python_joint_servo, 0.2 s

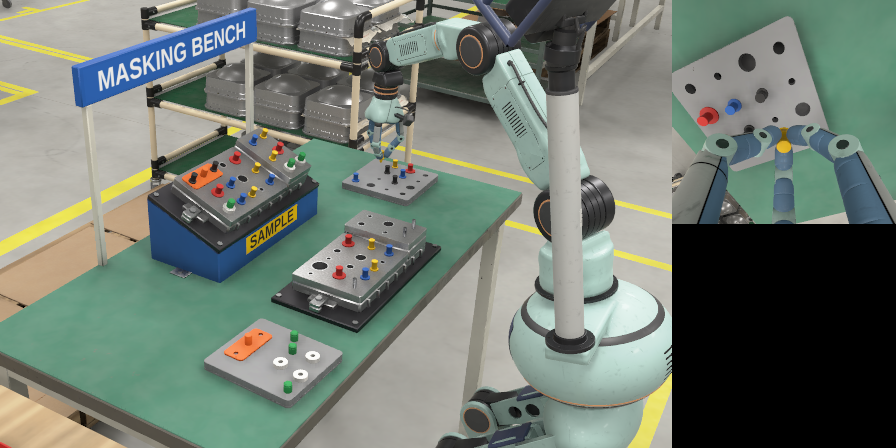R joints 25 29 75 5 66 -64, 511 -234 102, 0 0 -100, 79 61 0, 7, tips 0 -12 146, 10 6 146, -10 6 146. Torso joints 169. Base. Camera -379 1573 949, 43 -77 -46, -86 -51 4
arm.servo_j([0.432, 0.505, 1.314, 0.089, 1.148, -1.115])
arm.gripper.move(0.007)
arm.move_thumb(0.000, -0.012, 0.146)
arm.move_index(0.010, 0.006, 0.146)
arm.move_middle(-0.010, 0.006, 0.146)
torso.move(0.169)
base.move(0.000, 0.000, 0.000)

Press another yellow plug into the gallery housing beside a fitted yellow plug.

arm.servo_j([0.386, 0.397, 1.428, 0.079, 1.146, -1.110])
arm.gripper.move(0.000)
arm.move_thumb(0.000, -0.004, 0.142)
arm.move_index(0.000, -0.001, 0.140)
arm.move_middle(0.001, 0.000, 0.140)
